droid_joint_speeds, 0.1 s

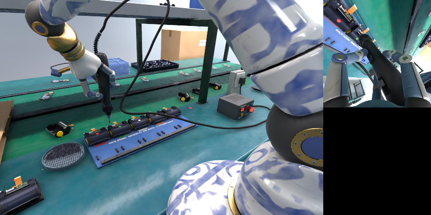R joints -14 37 14 85 -48 70 108, 601 78 193, 24 -53 -81, 42 -70 58, 36, tips 0 -33 145, 19 12 147, -20 11 146. Torso joints 479. Base. Camera 41 283 399, 69 -57 -44, -63 -78 3

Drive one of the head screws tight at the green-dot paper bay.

[0.02, -0.51, -0.03, 0.76, 0.11, -0.14, 0.31, 0.85, 0.000, -0.025, 0.003, 0.022, 0.019, 0.011, -0.021, 0.020, 0.011, 0.001, 0.000, 0.000, 0.00]
